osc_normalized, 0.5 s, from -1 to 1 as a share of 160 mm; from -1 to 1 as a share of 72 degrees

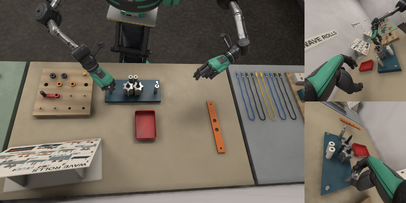R 478 -41 106, 0 0 -100, 46 89 1, 13, tips 14 31 124, 24 59 125, 6 59 125, -10 43 56, -22 42 51. L 403 400 215, 32 -38 -87, -55 67 -50, 53, tips 15 -13 124, 24 -81 126, 7 -80 126, -10 -40 66, -22 -39 60. Base. Camera 891 160 924, -41 3 -91, -13 99 9

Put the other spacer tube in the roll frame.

[0.001, 0.000, -0.005, 0.000, 0.000, 0.000, 0.64, -0.014, -0.129, 0.035, 0.012, 0.074, 0.019, -0.004, 0.069, 0.026, 0.000, 0.000, 0.000, 0.000, 0.000, 0.000, 0.000, 0.000, 0.000, 0.000, 0.000, 0.000, -0.11, 0.000, 0.000, 0.000, 0.000, 0.000, 0.000, 0.000, 0.000, 0.000, 0.000, 0.000, 0.000, 0.000, 0.000, 0.000, 0.000, 0.000, 0.000]
